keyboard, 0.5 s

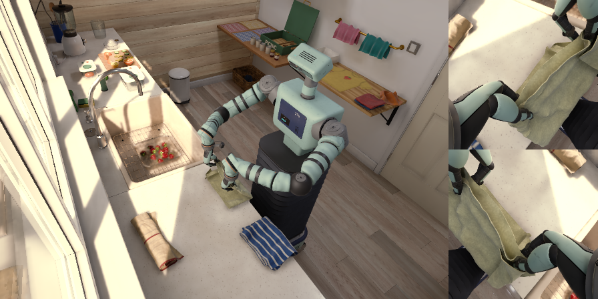R 19 1076 1079, 57 76 30, -59 64 -49, 0, tips 13 32 105, 19 41 105, 7 42 107. L 105 1075 930, 55 76 34, 72 -64 26, 0, tips 12 -33 105, 17 -42 105, 5 -41 105. Base. Camera 2063, 4 67 74, 100 -6 0

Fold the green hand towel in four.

R> d19 r40 w11 k8 j11 L> d18 r39 w11 k5 e1 j12
